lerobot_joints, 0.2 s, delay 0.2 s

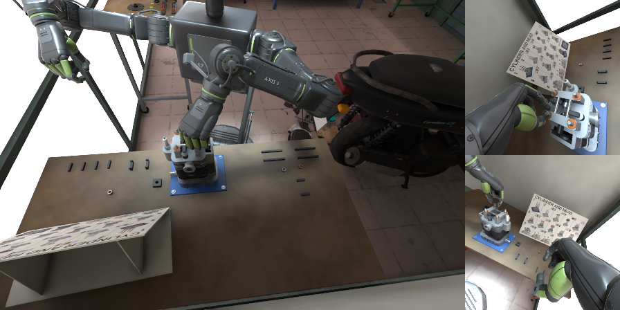R joints 116 72 -76 107 110 -84 27, 407 -270 1094, -9 24 -97, 94 35 0, 15, tips 17 26 107, 17 68 108, 7 43 74, -10 40 66, -21 39 59. L joints 96 35 -66 103 75 -88 41, 502 86 1028, 1 1 -100, -91 42 -1, 0, tips 5 -39 124, 26 -57 125, 7 -45 69, -10 -41 63, -22 -41 56. Torso joints 299. Base. Camera 822 246 1498, -54 -10 -83, -24 97 3
{"right_j1.pos": 116.0, "right_j2.pos": 72.2, "right_j3.pos": -76.2, "right_j4.pos": 107.4, "right_j5.pos": 109.7, "right_j6.pos": -84.0, "right_j7.pos": 26.6, "right_grip.pos": 16, "right_thumb_x.pos": 16.8, "right_thumb_y.pos": 25.6, "right_thumb_z.pos": 106.5, "right_index_x.pos": 17.1, "right_index_y.pos": 68.2, "right_index_z.pos": 107.9, "right_middle_x.pos": 6.7, "right_middle_y.pos": 43.5, "right_middle_z.pos": 74.0, "right_ring_x.pos": -9.9, "right_ring_y.pos": 40.3, "right_ring_z.pos": 65.8, "right_little_x.pos": -21.0, "right_little_y.pos": 39.0, "right_little_z.pos": 59.5, "left_j1.pos": 96.1, "left_j2.pos": 35.2, "left_j3.pos": -66.2, "left_j4.pos": 103.0, "left_j5.pos": 75.1, "left_j6.pos": -88.0, "left_j7.pos": 41.0, "left_grip.pos": 0, "left_thumb_x.pos": 5.3, "left_thumb_y.pos": -38.6, "left_thumb_z.pos": 124.3, "left_index_x.pos": 26.3, "left_index_y.pos": -57.3, "left_index_z.pos": 124.8, "left_middle_x.pos": 6.9, "left_middle_y.pos": -45.2, "left_middle_z.pos": 69.4, "left_ring_x.pos": -9.8, "left_ring_y.pos": -41.0, "left_ring_z.pos": 62.5, "left_little_x.pos": -21.6, "left_little_y.pos": -40.7, "left_little_z.pos": 56.2, "t1.pos": 299.3, "forward.pos": 0.0, "left.pos": 0.0, "turn_left.pos": 0.0}

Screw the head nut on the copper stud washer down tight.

{"right_j1.pos": 116.1, "right_j2.pos": 72.2, "right_j3.pos": -76.2, "right_j4.pos": 107.4, "right_j5.pos": 109.7, "right_j6.pos": -84.0, "right_j7.pos": 26.7, "right_grip.pos": 16, "right_thumb_x.pos": 16.7, "right_thumb_y.pos": 25.4, "right_thumb_z.pos": 106.5, "right_index_x.pos": 17.1, "right_index_y.pos": 68.3, "right_index_z.pos": 107.8, "right_middle_x.pos": 6.7, "right_middle_y.pos": 43.5, "right_middle_z.pos": 74.1, "right_ring_x.pos": -9.9, "right_ring_y.pos": 40.5, "right_ring_z.pos": 65.5, "right_little_x.pos": -21.6, "right_little_y.pos": 39.0, "right_little_z.pos": 59.8, "left_j1.pos": 96.1, "left_j2.pos": 35.2, "left_j3.pos": -66.2, "left_j4.pos": 103.1, "left_j5.pos": 75.1, "left_j6.pos": -87.9, "left_j7.pos": 41.0, "left_grip.pos": 9, "left_thumb_x.pos": 16.0, "left_thumb_y.pos": -31.4, "left_thumb_z.pos": 124.4, "left_index_x.pos": 15.9, "left_index_y.pos": -64.7, "left_index_z.pos": 125.0, "left_middle_x.pos": 6.8, "left_middle_y.pos": -45.2, "left_middle_z.pos": 68.6, "left_ring_x.pos": -9.8, "left_ring_y.pos": -41.0, "left_ring_z.pos": 62.7, "left_little_x.pos": -20.9, "left_little_y.pos": -40.7, "left_little_z.pos": 55.3, "t1.pos": 299.3, "forward.pos": 0.0, "left.pos": 0.0, "turn_left.pos": 0.0}
